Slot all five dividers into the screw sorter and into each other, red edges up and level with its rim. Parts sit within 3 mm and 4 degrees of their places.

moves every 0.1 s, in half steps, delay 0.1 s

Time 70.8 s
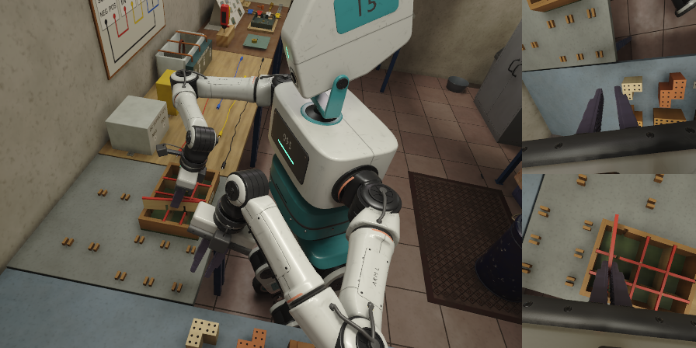C544 R453698418468595502505500600005e453639489 L482671348468594493594531483022e545630295

R497508514500516500500e500488504
Re500492500
hold
R500500500500500500500
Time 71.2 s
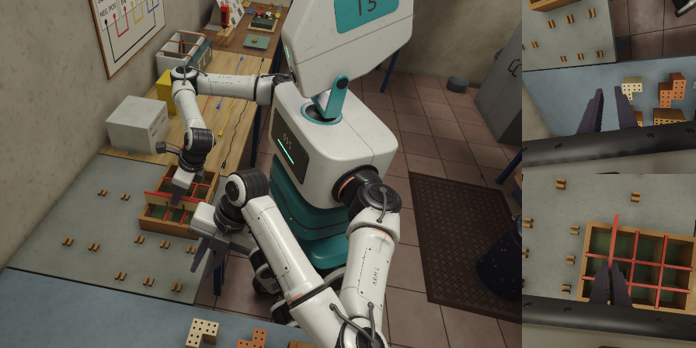C544 R453699421469595505516500599005e453636490 L482672348468595493594530483022e545630295

hold
hold
R505504498
R508508497
R506510496
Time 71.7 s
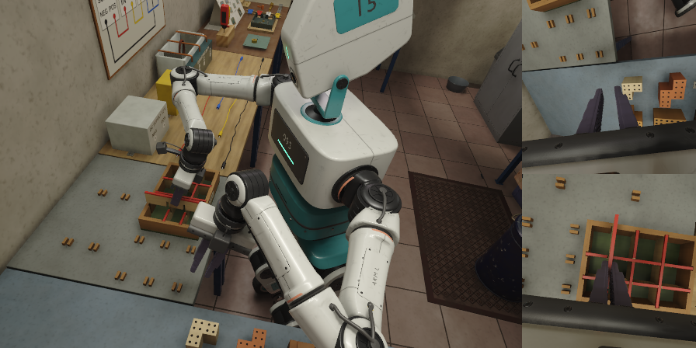C544 R453700421469595505516500599005e453637490 L482671348468594493594531483022e545630295

R503512499
R500514500
R500516500
R500518500
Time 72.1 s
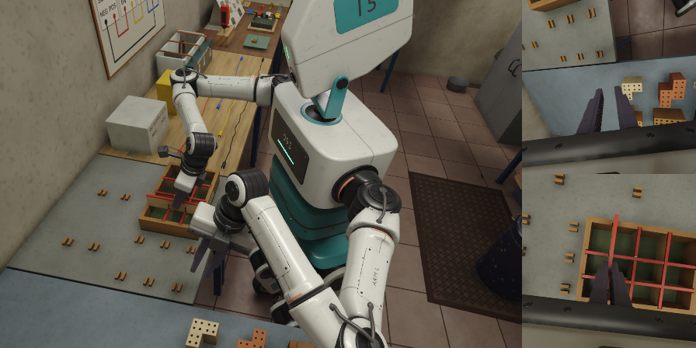C544 R454702421469595505516500599005e453638489 L482671348468594493594531483022e545630295

R500522500
R500524500
R500524500
R500524500
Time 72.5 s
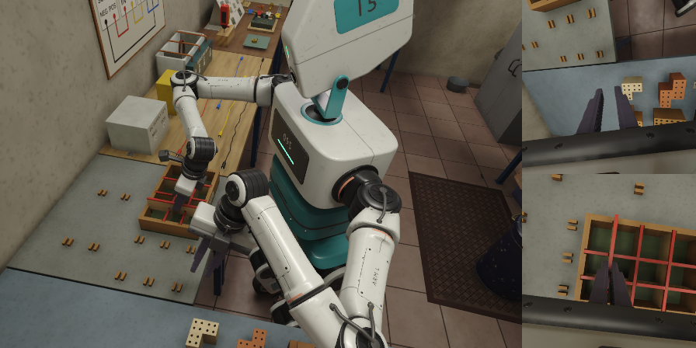C544 R454706421469595505516500599005e453640490 L482671348468594493594531483022e545630295

R500524500
R500526500
R500524500
R500520500
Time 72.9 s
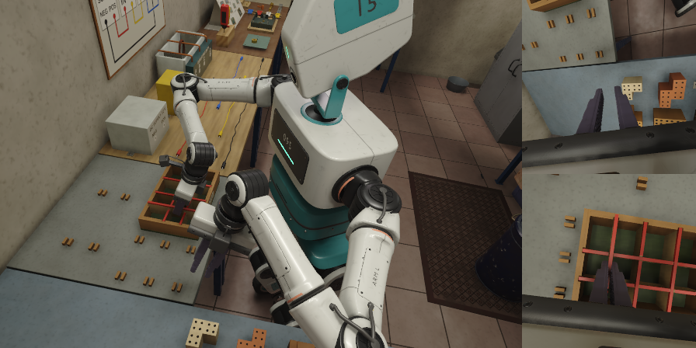C544 R454711421469595505516500599005e454642489 L482671348468594493594531483022e545630295

R500516500
R500514500
R500510500
hold
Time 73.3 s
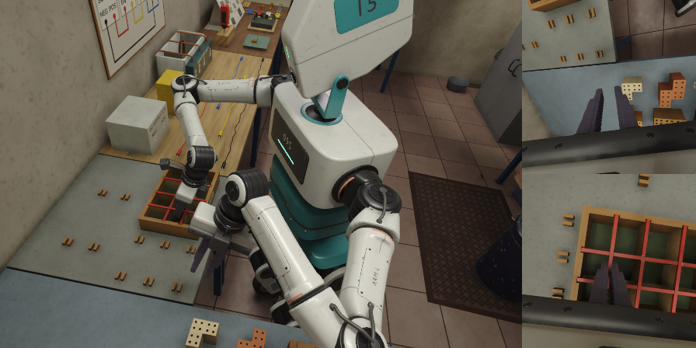C544 R454713421469595505516500599005e454644489 L482671348468594493594531483022e545630295

R500504500
hold
hold
R500500500
hold
hold
hold
R500500500500500500517
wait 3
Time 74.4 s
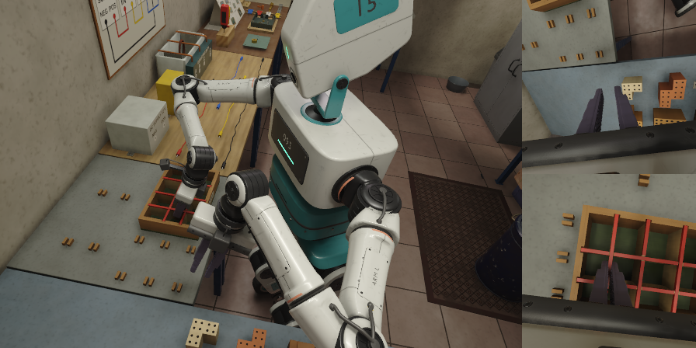C544 R454713421469595505516500599008e454644489 L482671348468594493594531483022e545630295

hold
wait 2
R500496500
R500484500
R500460500
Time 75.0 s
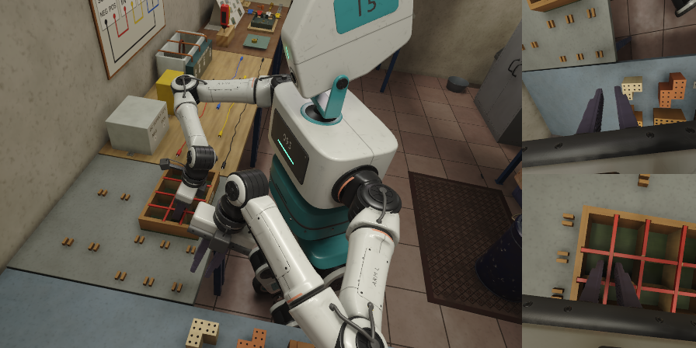C544 R454713421469595505516500599022e454644489 L482671348468594493594531483022e545630295

R501440498497500501500
R501426498494500499500
R501420498487498498540
R500418496479496496540
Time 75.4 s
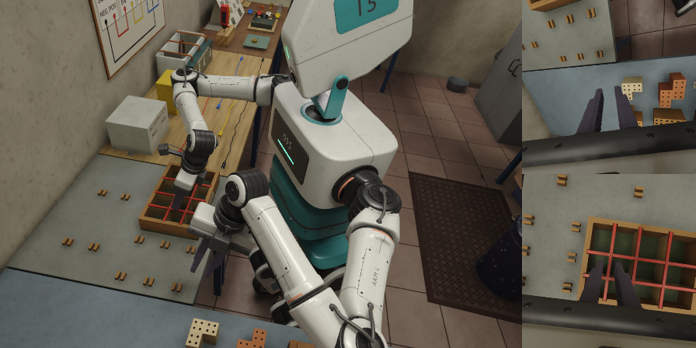C544 R454699421469595501516504599022e453639491 L482671348468594493594531483022e545630295

R500420491475496496540
R500428491475496496540
R501442494478496495540
R502466496486498497538
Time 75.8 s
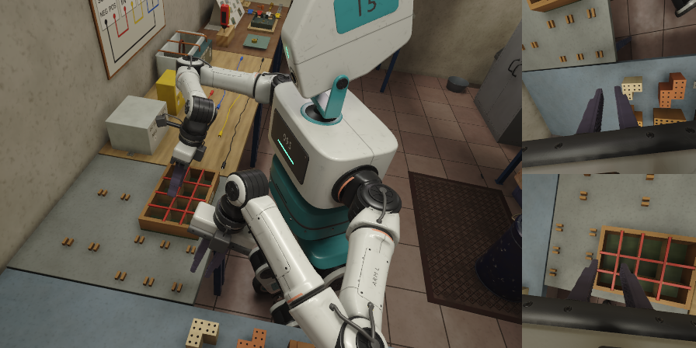C544 R454682419472594483513521597053e455633501 L482671348468594493594531483022e545630295

R499484497494500499500
hold
hold
hold
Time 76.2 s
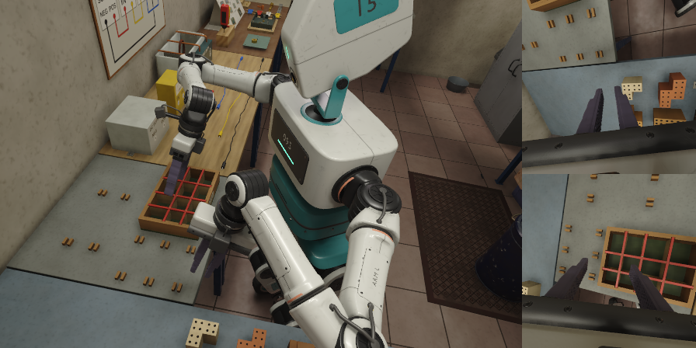C544 R454679419473594479513526596081e456632505 L482672348468594493594531483022e545630295

hold
R500500500
hold
hold
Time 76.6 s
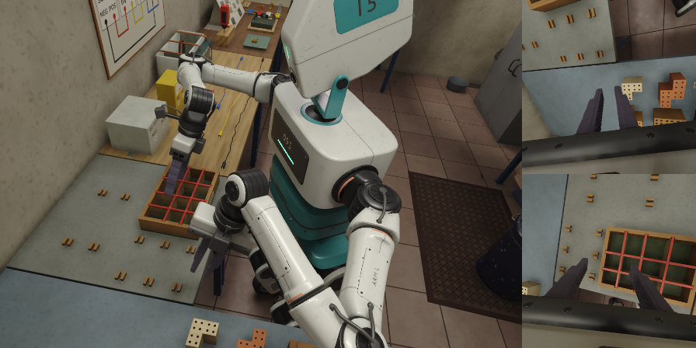C544 R454679419473594479513525596081e456632505 L482671348468594493594531483022e545630295

hold
hold
hold
hold
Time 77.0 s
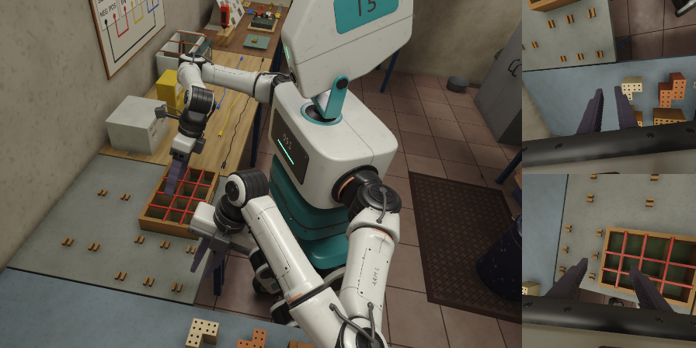C544 R454679419473594479513525596081e456632505 L482671348468594493594531483022e545630295

done
